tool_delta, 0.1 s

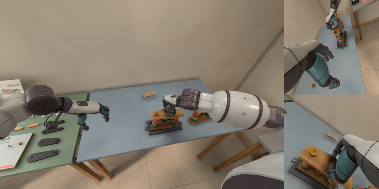R 163 588 447, -1 100 -1, -24 1 97, 10, tips 24 37 132, 26 78 135, 9 56 79. L -233 500 310, 0 100 0, -81 0 -59, 79, tips 22 -8 153, 34 -107 155, 9 -108 155. Camera 1528, 0 70 72, 100 0 0

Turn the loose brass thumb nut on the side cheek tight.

R500499500499499546490t501503499i500497499m500499500 L500500500t500500500i500500500m500500500
